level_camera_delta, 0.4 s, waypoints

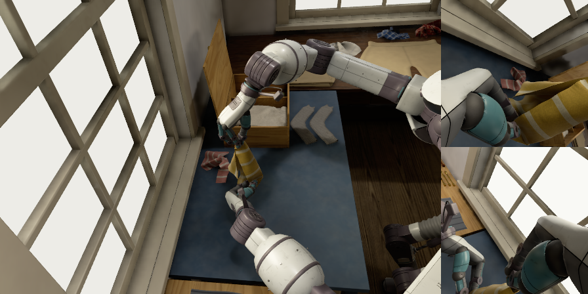R -34 781 875, 1 100 0, -93 1 -38, 0, tips 20 48 153, 31 60 154, 6 62 154. L 2 963 853, 54 19 82, 78 -47 -41, 0, tips 18 -52 153, 25 -67 156, 5 -62 156. Base. Camera 1156, -8 67 74, 99 11 0

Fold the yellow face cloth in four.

R501500503500499500500t505528489i498484492m501493496 L500499498t506474489i503522491m502510495
